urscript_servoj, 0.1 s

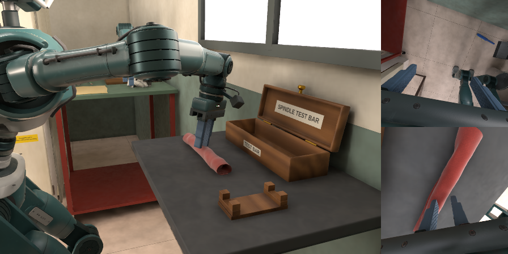R joints 104 46 -109 93 -71 88 -81, 458 -239 41, -20 2 -98, -80 -58 15, 26. L joints 86 -21 68 103 89 110 99, 408 408 122, 0 0 -100, 0 -100 0, 110. Torso joints 344. Base. Camera 112 -974 328, 37 88 -29, 92 -39 -1
servoj([1.8226, 0.7951, -1.9099, 1.6155, -1.2439, 1.5401, -1.4217]) # right
rq_move(194) # right
servoj([1.4992, -0.3742, 1.1931, 1.8012, 1.5563, 1.9279, 1.7246]) # left
rq_move(0) # left
set_torso([0.344])
set_base([0.000, 0.000, 0.0000])

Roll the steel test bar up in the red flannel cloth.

servoj([1.7928, 0.7497, -1.9070, 1.5149, -1.2459, 1.5464, -1.4752]) # right
rq_move(193) # right
servoj([1.4996, -0.3744, 1.1926, 1.7977, 1.5557, 1.9284, 1.7279]) # left
set_base([0.000, 0.000, -0.0002])
